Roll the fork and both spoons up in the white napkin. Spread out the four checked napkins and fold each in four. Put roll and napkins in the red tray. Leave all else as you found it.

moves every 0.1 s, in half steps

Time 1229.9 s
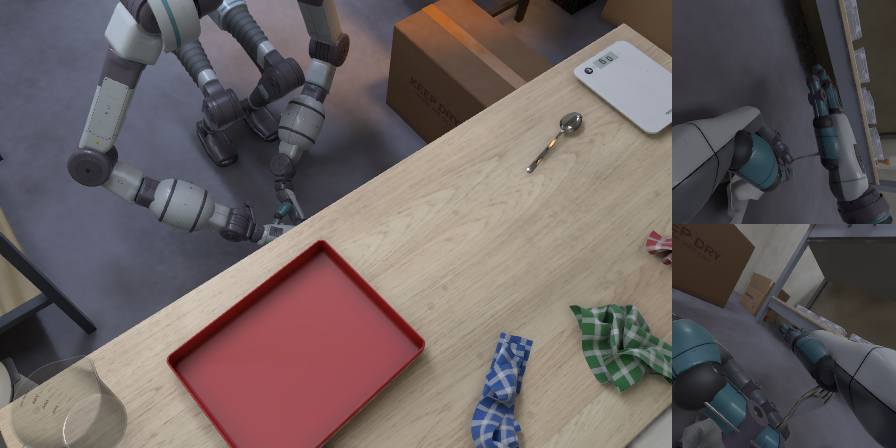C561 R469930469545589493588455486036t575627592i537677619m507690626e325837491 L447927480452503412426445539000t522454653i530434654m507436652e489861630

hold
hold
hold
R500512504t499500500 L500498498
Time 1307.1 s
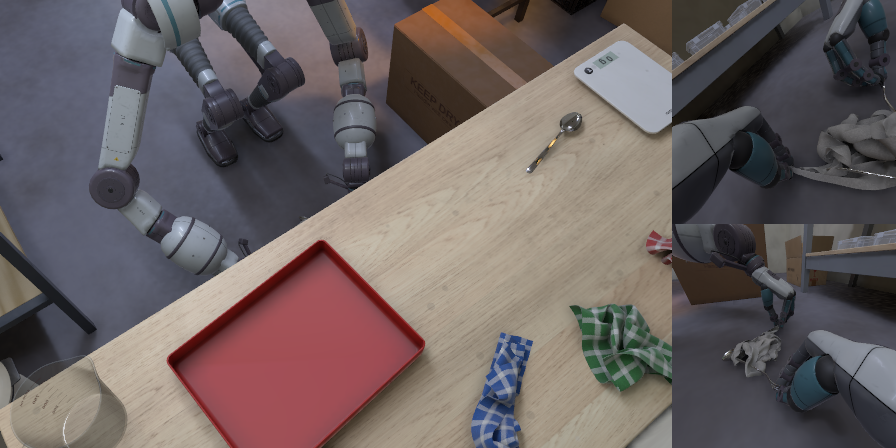C561 R453943467498585553600500505000t522549653i530566654m506568653e346832469 L510941490501600500489500599000t521453654i531436656m506446651e506857626

hold
hold
hold
hold
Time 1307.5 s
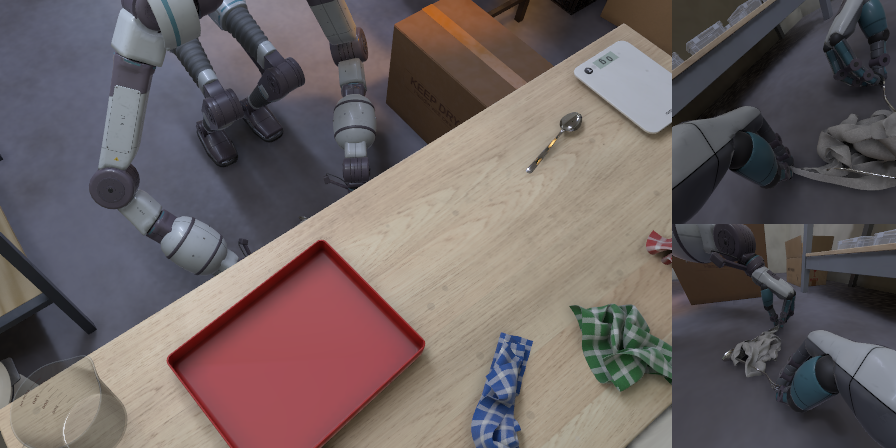C561 R453943467498585553600500505000t522549653i530566654m506568653e346832469 L510941490501600500489500599000t521453654i531436656m506446651e506857626

hold
hold
Rt499530486m500490495
hold
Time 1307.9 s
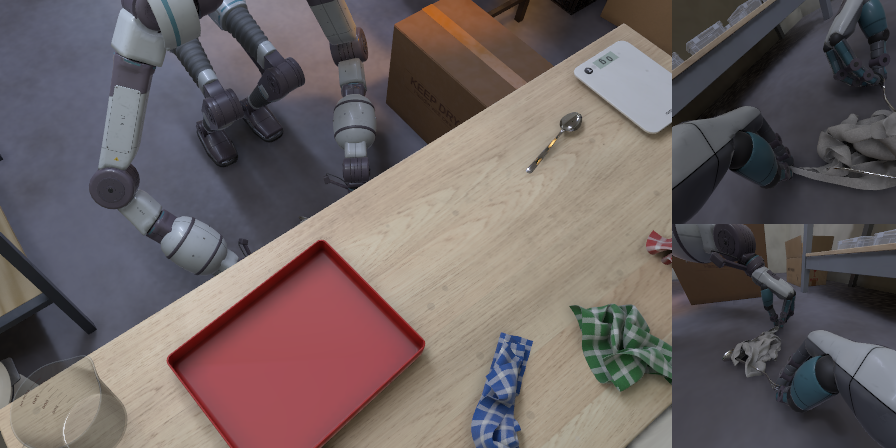C561 R453943467498585553600500505000t521549653i529566654m506568653e346832469 L510941490501600500489500599000t521453654i531436656m506446651e506857626

hold
hold
Rm501491496
hold
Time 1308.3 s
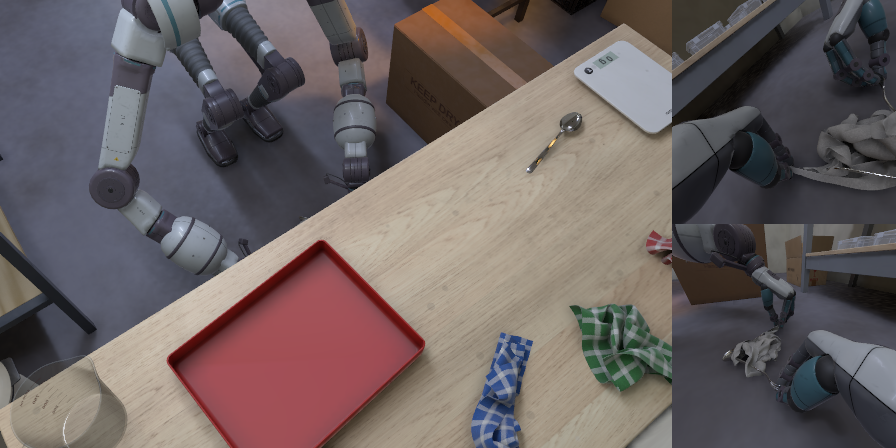C561 R453943467498585553600500505000t521549653i529566654m506568654e346832469 L510941490501600500489500599000t521453654i531436656m506446651e506857626

hold
hold
hold
hold
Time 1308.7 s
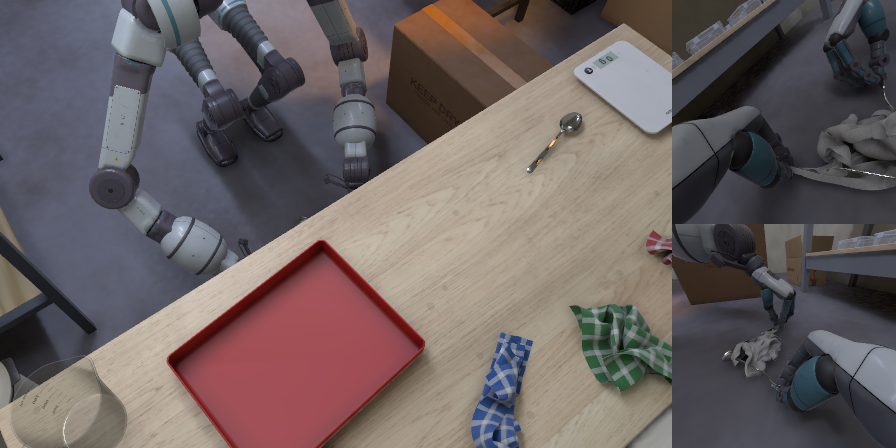C561 R454943467498585553600500505000t521549653i529566654m506568654e346832469 L510941490501600500489500599000t521453654i531436656m506446651e506857626

hold
hold
hold
hold
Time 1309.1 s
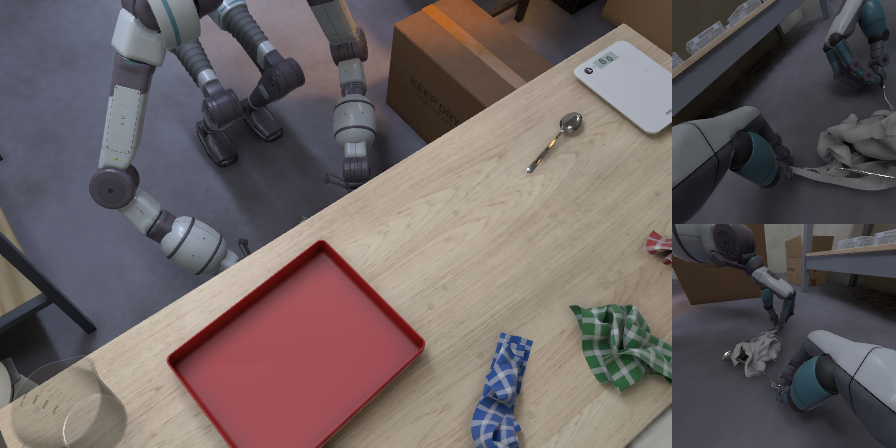C561 R454943467498585553600500505000t521549653i529566654m506568654e346832469 L510941490501600500489500599000t521453654i531436656m506446651e506857626

hold
hold
hold
hold
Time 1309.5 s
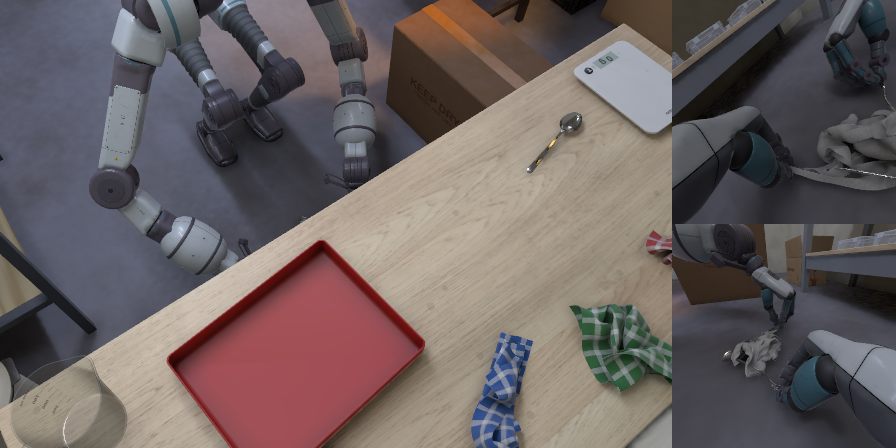C561 R453943467498585553600500505000t521549653i529566654m506568654e346832469 L510941490501600500489500599000t521453654i531436656m506446651e506857626

hold
hold
hold
hold
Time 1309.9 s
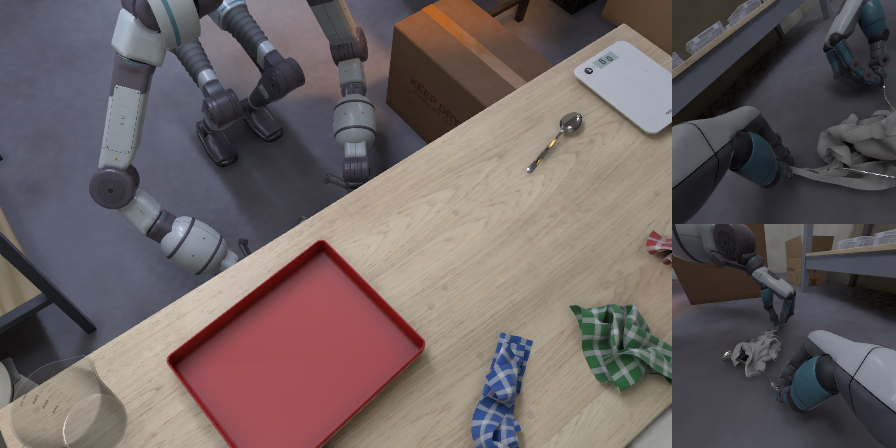C561 R453943467498585553600500505000t521549653i529566654m506568654e346832469 L510941490501600500489500599000t521453654i531436656m506446651e506857626

hold
hold
hold
hold
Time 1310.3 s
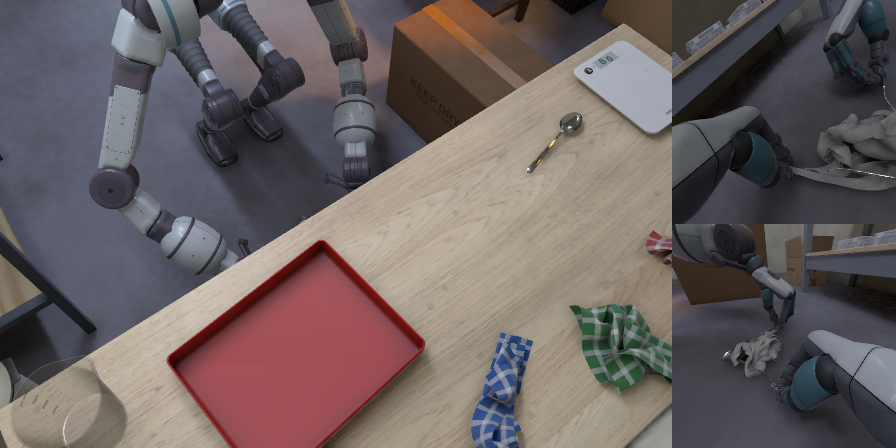C561 R453943467498585553600500505000t521549653i529566654m506568654e346832469 L510941490501600500489500599000t521453654i531436656m506446651e506857626

hold
hold
hold
hold
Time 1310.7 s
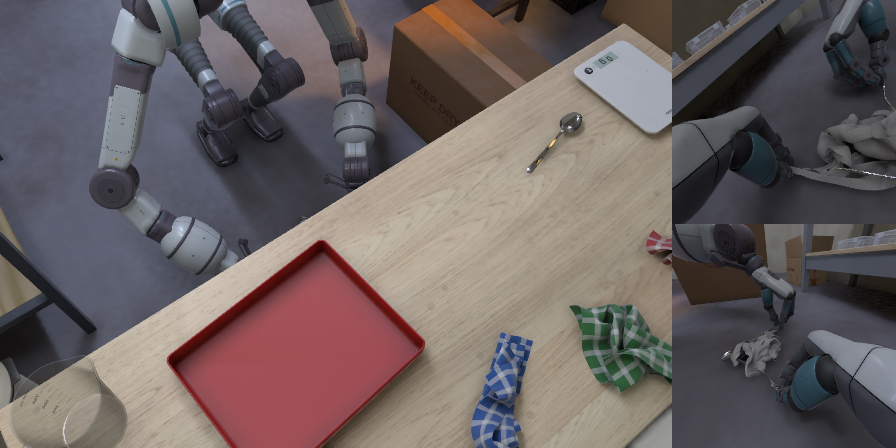C561 R453943467498585553600500505000t521549653i529566654m506568654e346832469 L510941490501600500489500599000t521453654i531436656m506446651e506857626

hold
L502500500
L504500498
L506500497
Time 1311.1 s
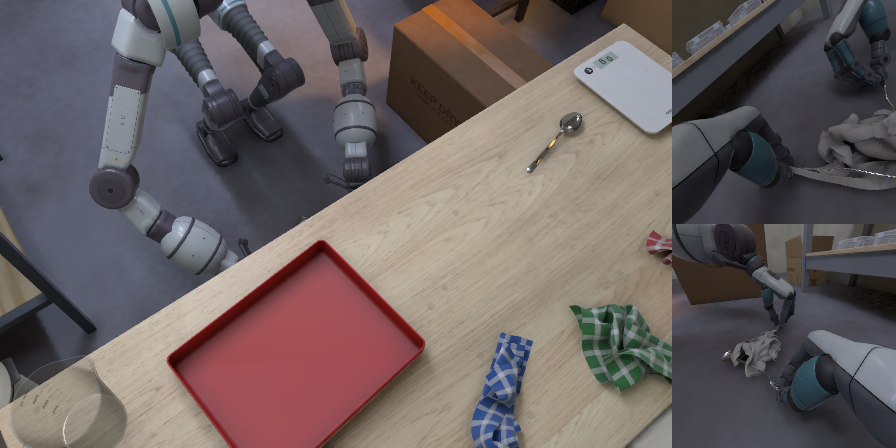C561 R453943467498585553600500505000t521549653i529566654m506568654e346832469 L510941490501600500489500599000t521453654i531436656m506446651e506857626

L507500495
L509498495
L511498495
L511500495
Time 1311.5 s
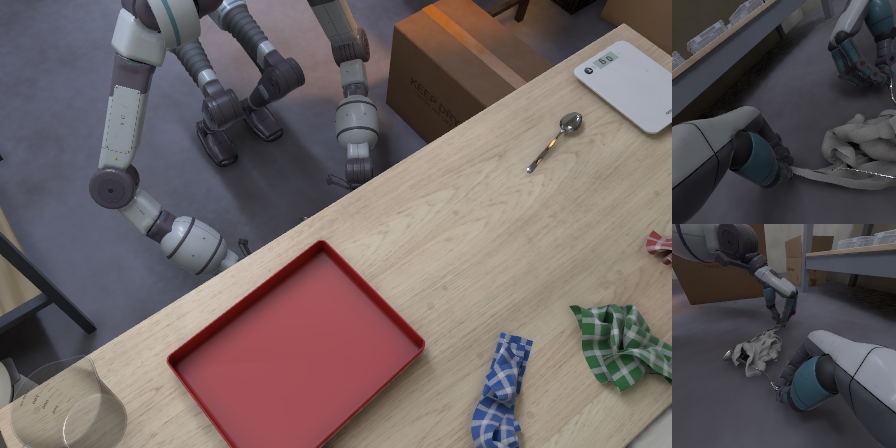C561 R454943467498585553600500505000t521549653i529566654m506568654e346832469 L512941488500600500489500599000t521453654i531436656m506446651e508857625

L511500495
L511500495
L513500495
L511500493
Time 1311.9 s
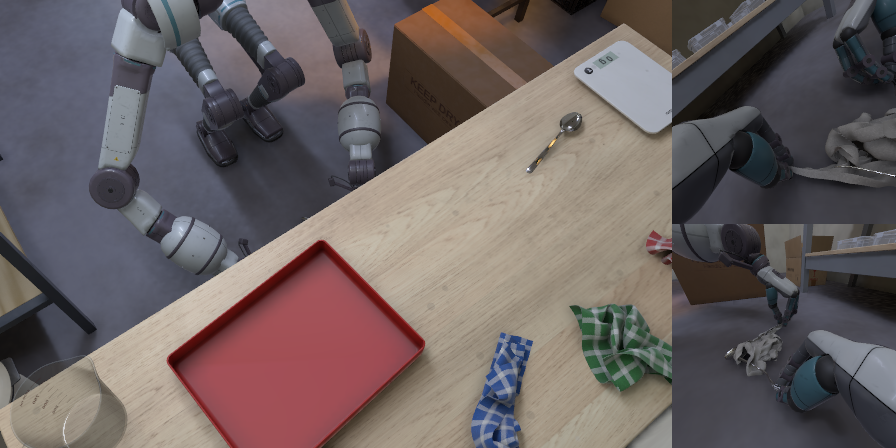C561 R454943467498585553600500505000t521549653i529566654m506567654e346832469 L514941487501600500489500599000t521453654i531436655m506446651e509856624

L511498493
L511498493
L511500495
L511500495
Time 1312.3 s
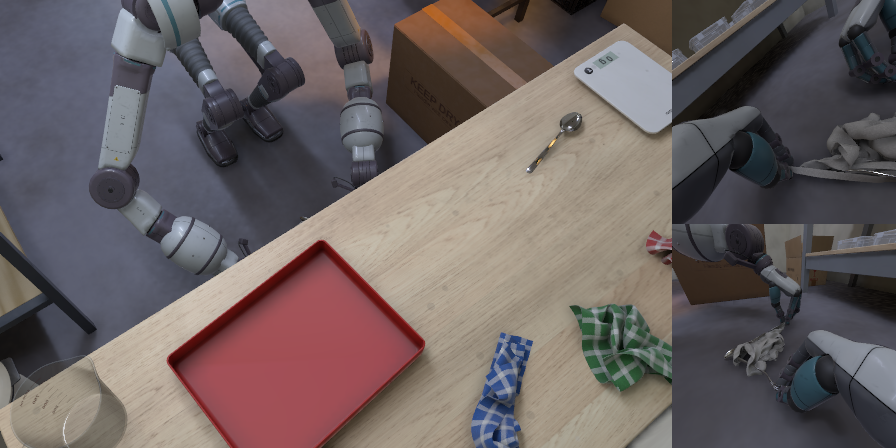C561 R453943467498585553600500505000t521549653i529566654m506567654e346832469 L516941486501600500490500599000t521453654i531436656m506446651e510856622

L511500495
L511500495
L511500495
L511498495
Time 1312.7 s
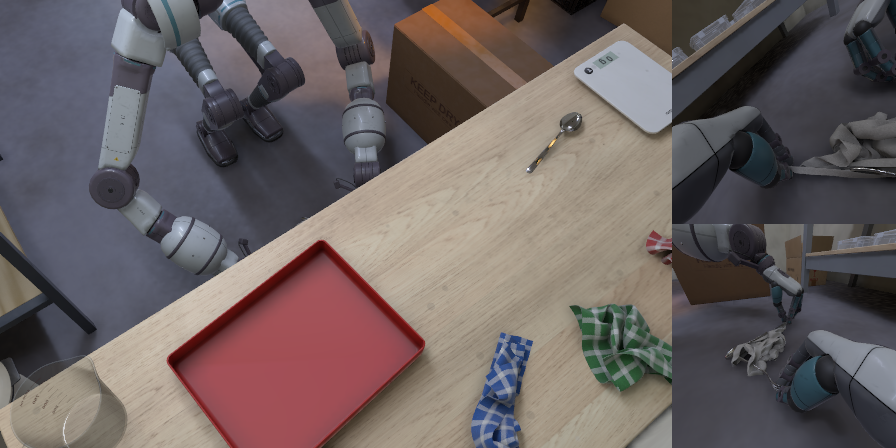C561 R454943467498585553600500505000t521549653i529566654m506567654e346832469 L519941485501600500490500599000t520453654i531436656m506446651e512856621

L509498495
L507500495
hold
Rt498530487i499480491
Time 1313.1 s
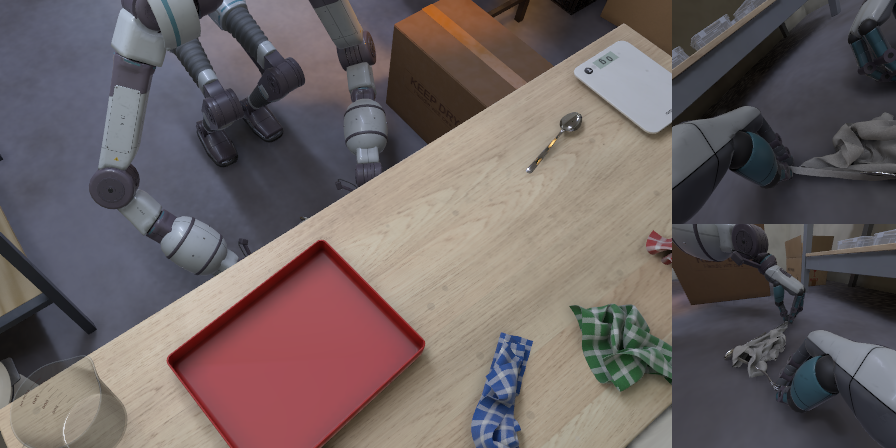C561 R453943467498585553600500505000t521549653i529566654m506567654e346832469 L520941484500600500490500599000t520453654i531436656m506446651e513856620

hold
Ri502478490
Rt501530487i504477489
hold
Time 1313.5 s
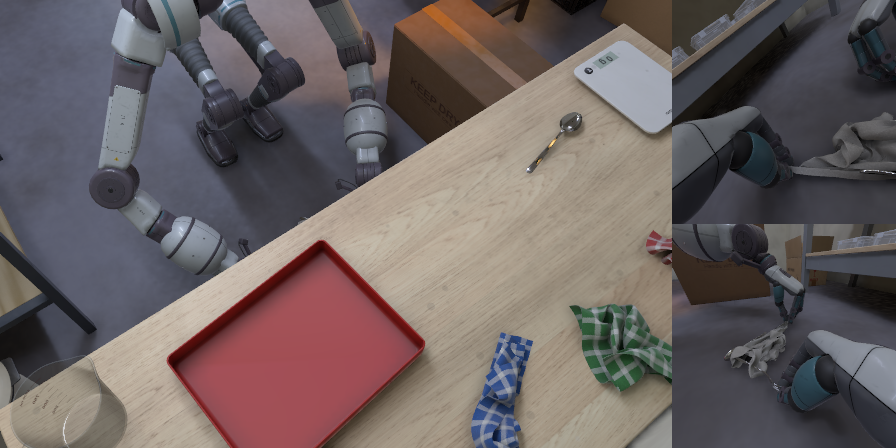C561 R454943467498585553600500505000t519549653i527566653m506567654e346832469 L520941484501600500490500599000t520453654i531436656m506446651e513856620

hold
Ri502479490
hold
hold
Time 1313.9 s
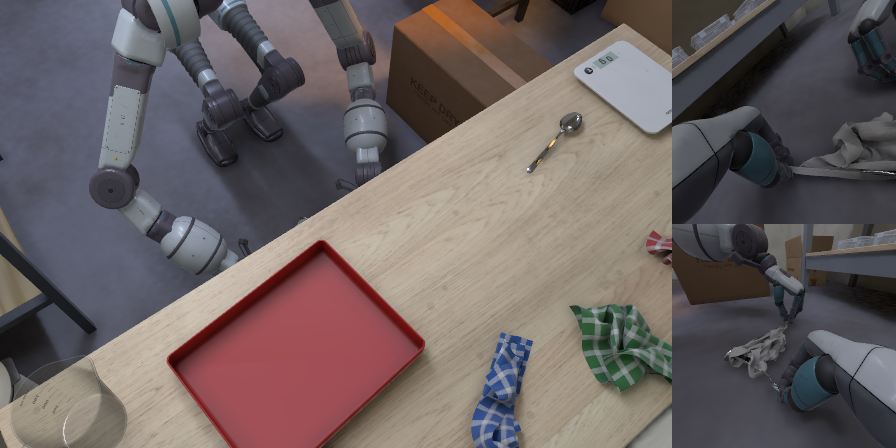C561 R454943467498585553600500505000t519549653i526566653m506567654e346832469 L520941484501600500490500599000t520453654i531436656m506446651e512856620

Ri503478489
hold
hold
Ri501480490 L501500494500502500500
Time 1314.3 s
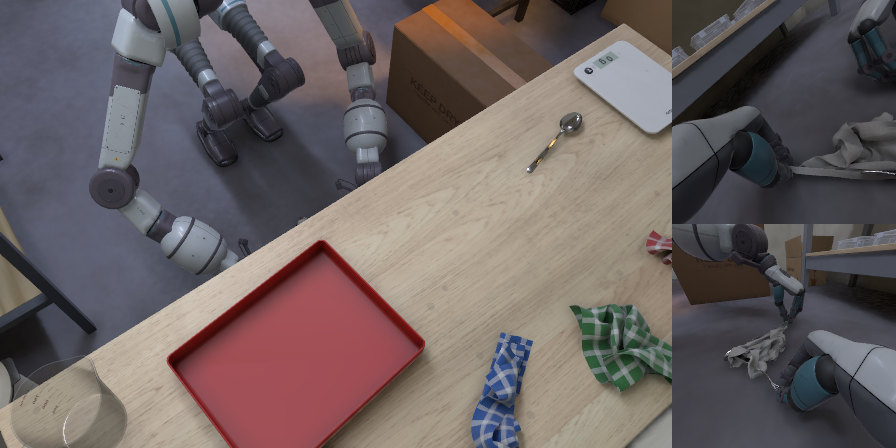C561 R454943467498585553600500505000t520549653i528565653m506567654e346832469 L520941484501600500490500599000t520453654i531436656m506446651e512856620

L499500488
L498498482500504500500e514496481
Ri500481491 L496500478
L496498474500504500500
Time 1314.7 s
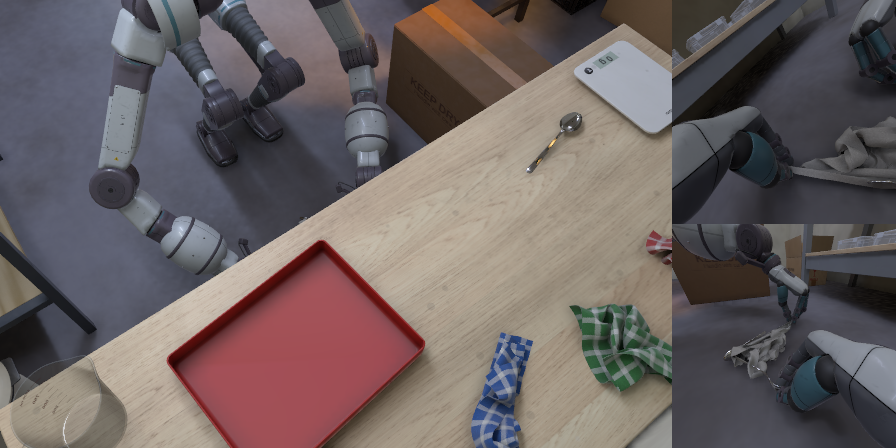C561 R454943467498585553600500505000t520548653i532565653m506567654e346832469 L519941480501600500492500600000t520453654i531436656m506446651e514855617

Ri499482492m500491495 L492500473500506502500
Rt502531487i496486494 L495500471
L493500469500506500500
Rt507527488i496484493m501492496 L489500469500506500500
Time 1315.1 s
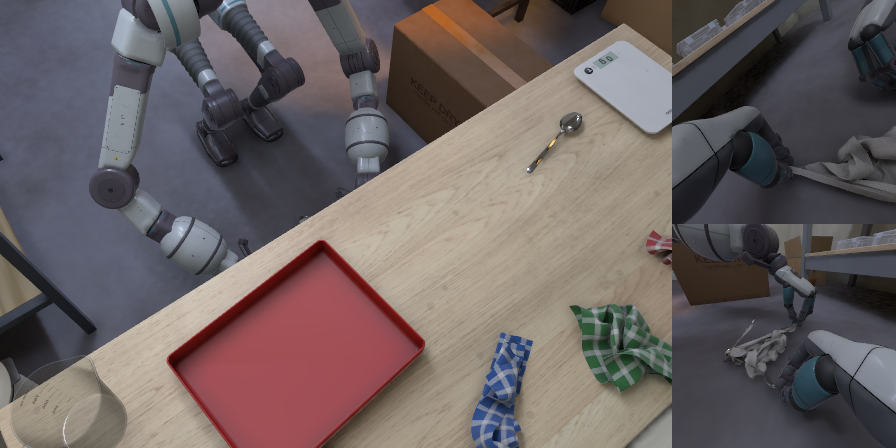C561 R454943467498584554600499504000t515552652i530566654m505566653e346832469 L517941474500600500496500600000t520453654i531436655m506446651e515855611

Ri499480491 L493498469500506500500
L490500473500506500500
Rt508527488i501479490 L490500473
Rt510528488i503477489 L486500475500504500500
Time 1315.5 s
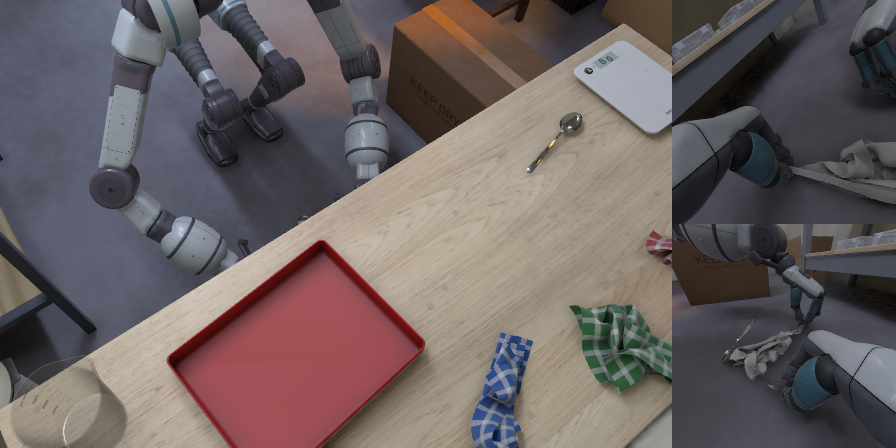C561 R454943467498584554600499505000t514551652i526565653m505566653e346832469 L516941469500600500499500600000t520453654i531436656m506446651e516855604

L486500475498506500500
Rt509528488i501480491m501493497 L489500473498506500500
Rt508529488i498483492 L487500473500506500500
Rt506528488i499482491m501493496 L483500472500506500500
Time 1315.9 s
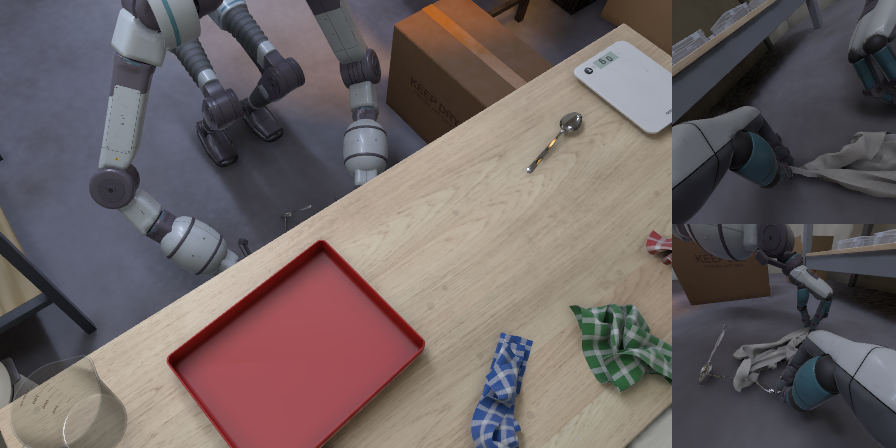C561 R453943467498584553600500505000t514552652i527563653m505565653e346832469 L512941463500600500504500600000t520453654i531436656m506446651e516855599

Rt509528488i502481490 L483502472500506500500
Rt508528488i501480490 L482502474500506500500
L482500476500506500500
Rt509528488i500482491 L484500478
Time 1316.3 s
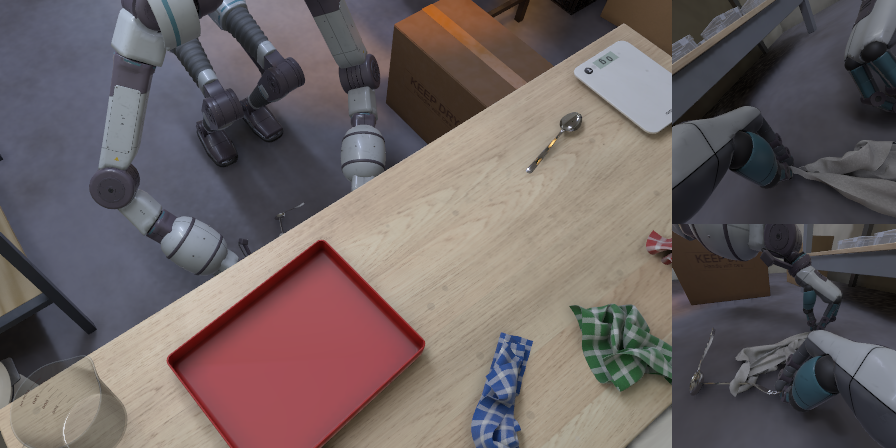C561 R454943467498585553600500505000t515553652i530560652m505565653e346832469 L509941457501600500509500600000t520453654i531436656m506446651e515855593

L486500479500504500500
L489502485
L493500489500502500500
L495500493500502502500
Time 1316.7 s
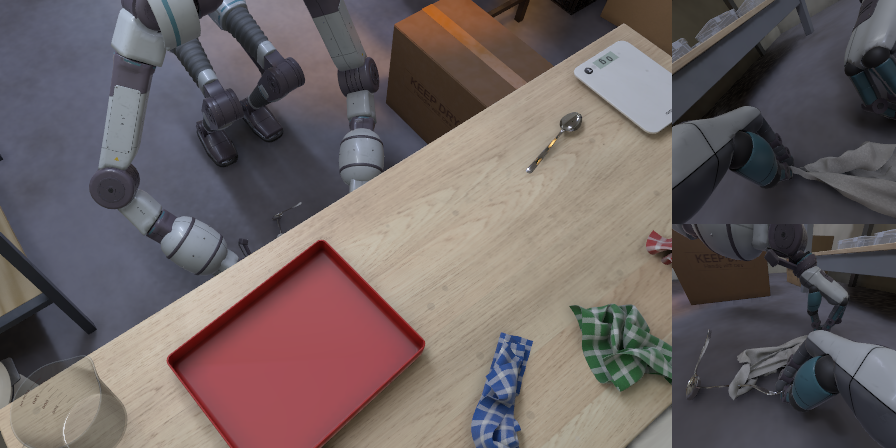C561 R453943467498585553600500505000t514553652i529561652m505565653e346832469 L506941454501600500510500599000t520453654i531436656m506446651e514855589

Rt511527488
L500500500
hold
hold
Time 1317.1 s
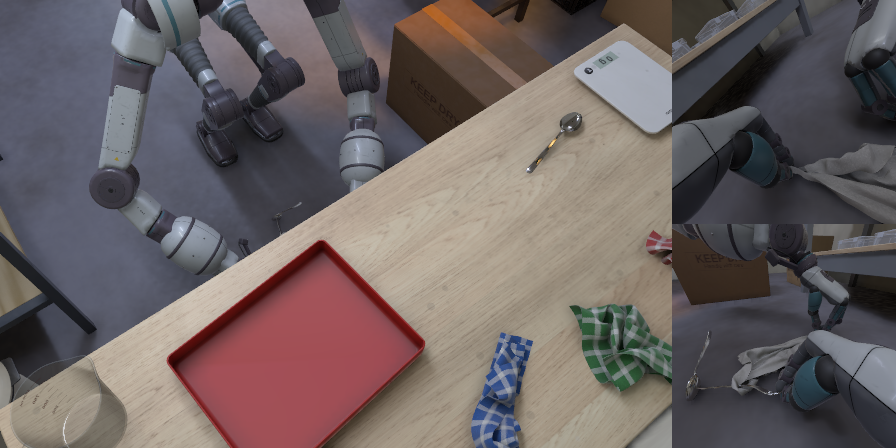C561 R453943467498585553600500505000t514553651i529561652m505565653e346832469 L506941454500600500511500599000t520453654i531436656m506446651e514855589

hold
Rt512528488 L498500498
hold
L496500496
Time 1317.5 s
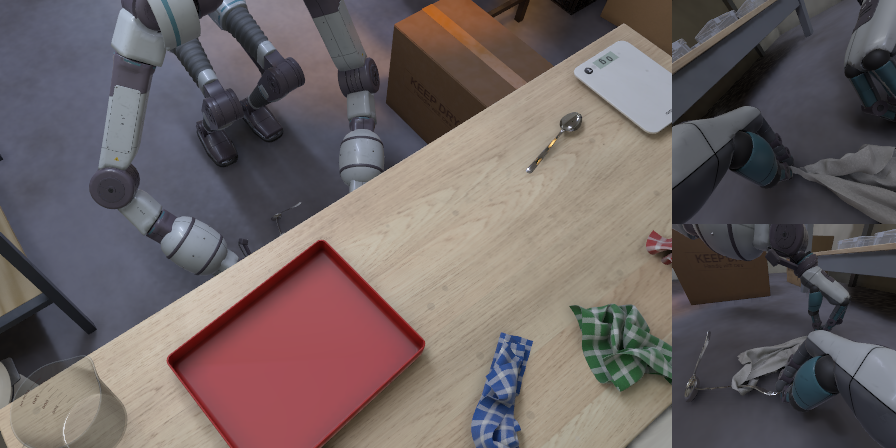C561 R453943467498585553600500505000t514553651i529561652m505565653e346832469 L506941454500600500511500599000t520453654i531436656m506446651e514855589

Rt513528488 L495502493
L493502491500502500500
L493500493
Rt514528488 L493500493
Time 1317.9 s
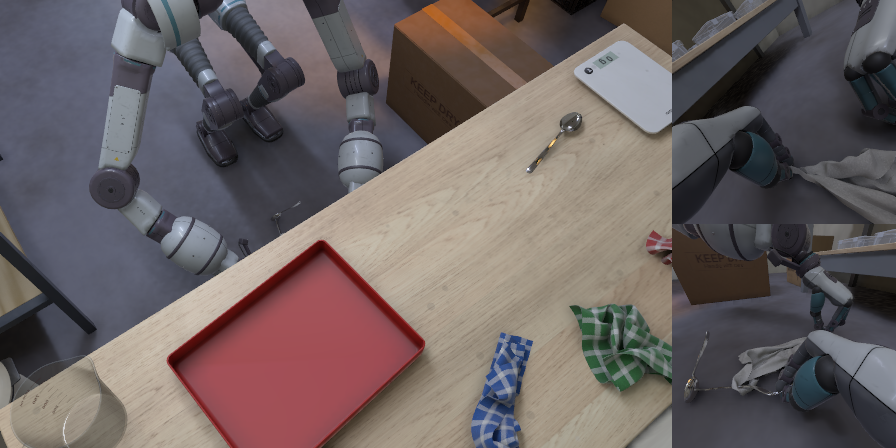C561 R453943467498585553600500505000t514553652i529561652m505565653e346832469 L505941452500600500512500599000t520453654i531436656m506446651e514855587

L493502493
L493502491
Rt515528488 L493502491500502500500
L491500491
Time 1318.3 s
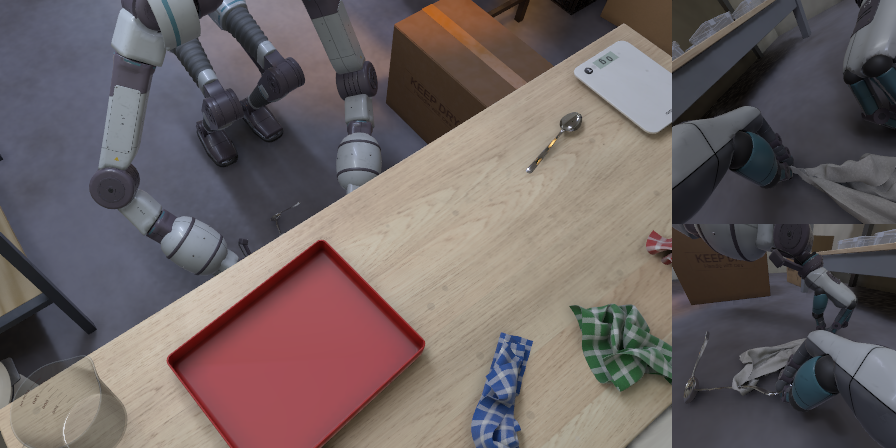C561 R453943467498585553600500505000t515553652i529561652m505565653e346832469 L503942450500600500513500599000t520453654i531436656m506446651e513855585

L493500491
Rt516528487 L493502491
L493502491
L491502491500502500500
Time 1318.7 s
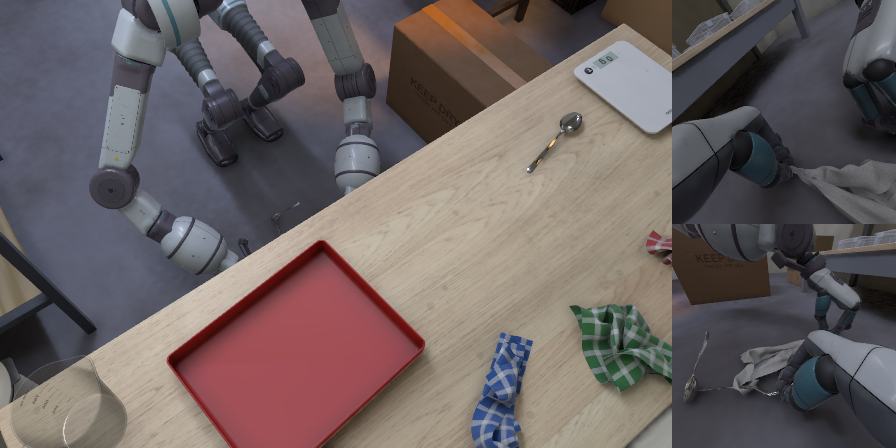C561 R453943467498585553600500505000t515553651i529561652m505565653e346832469 L501942449500600500513500599000t520453654i531436656m506446651e511855583

Rt517529487 L493500491
L493500491
L493500491
L493500491500502500500
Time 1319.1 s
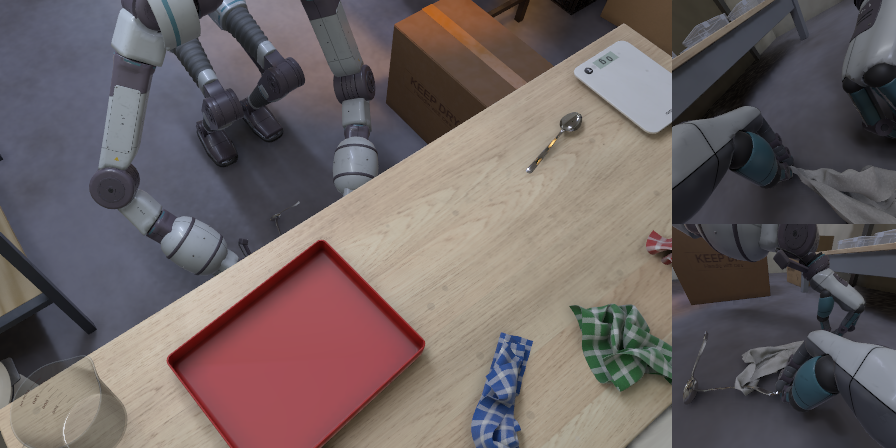C561 R453943467498585553600500505000t515553651i529561652m505565653e346832469 L500942447500600500514500599000t520453654i531436656m506446651e511855581

Rt518529487 L493500489
L491502489
L491502491
L493502493
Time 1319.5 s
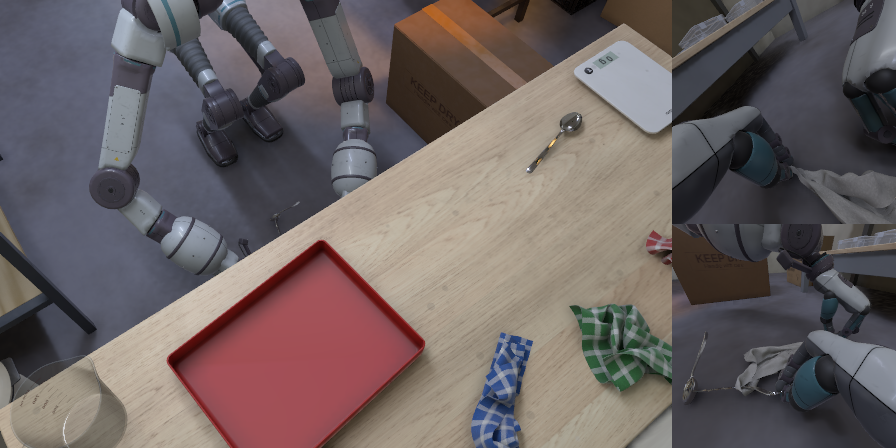C561 R453943467498585553600500505000t515553651i529561652m505565653e346832469 L498942445500600500514500599000t520453654i531436656m506446651e510855579

Rt519529487 L493500493500502498500
L491502491
L493502491
Rt520529487 L493502493
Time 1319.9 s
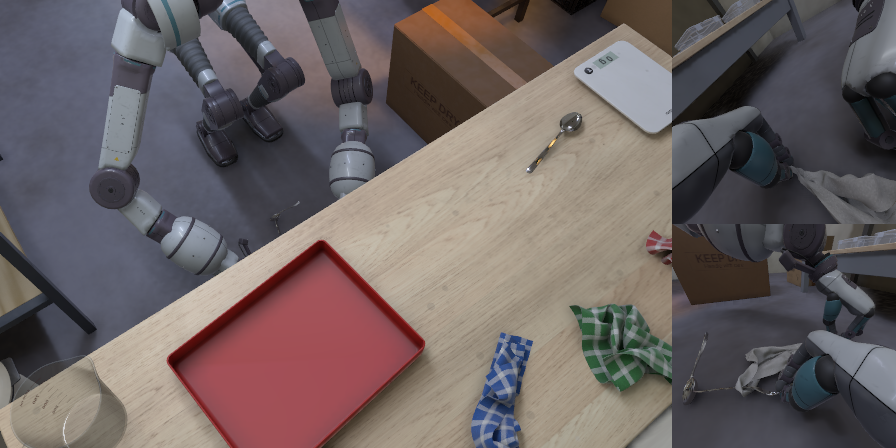C561 R453943467498585553600500505000t515553652i529561652m505565653e346832469 L497943443501600500515499599000t520453654i531436656m506446651e509855577

L493500493
L495500493500502500500
L496500496
L498500496
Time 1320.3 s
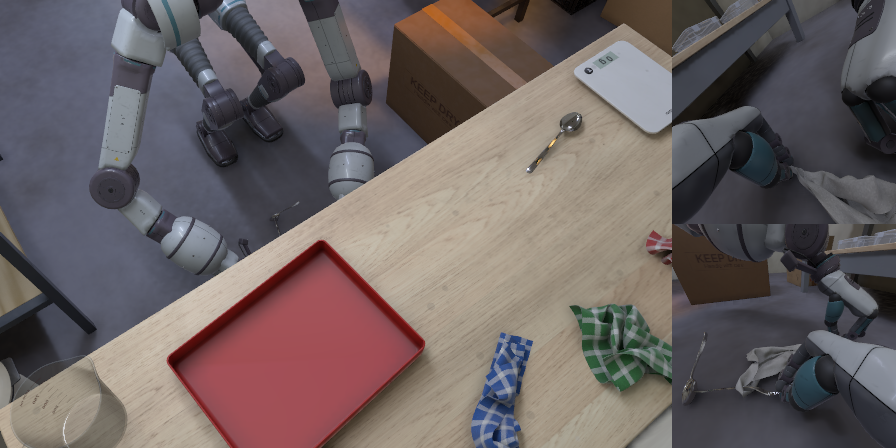C561 R453943467498585553600500505000t515553652i529561652m505565653e346832469 L495943442501600501516499599000t520453654i531436656m506446651e508855576

Rt521530486
hold
L500500500
hold
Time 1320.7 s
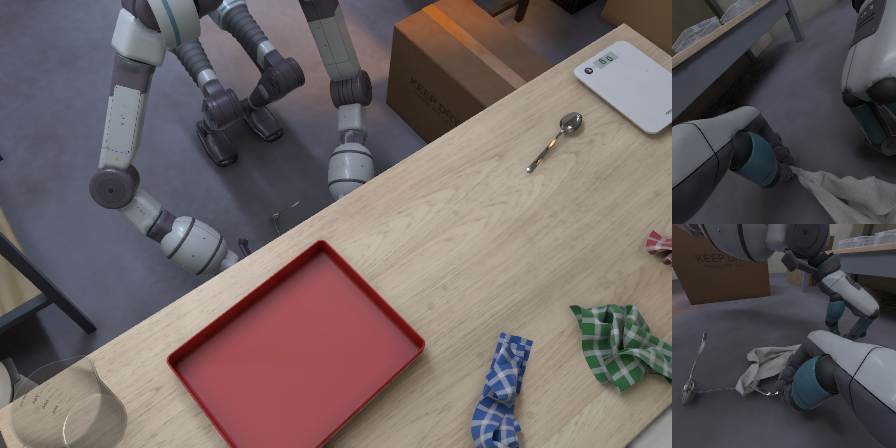C561 R453943467498585553600500505000t515553652i529561652m505565653e346832469 L495943442501600500516499599000t520453654i531436656m506446651e508855575

hold
hold
hold
hold
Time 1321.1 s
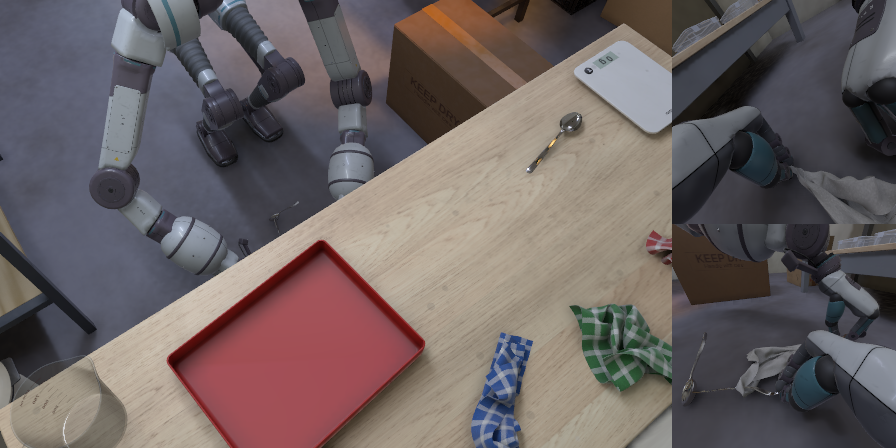C561 R453943467498585553600500505000t515553652i529561652m505565653e346832469 L495943442501600500516499599000t520453654i531436656m506446651e508855575

Rt522530486
hold
hold
hold
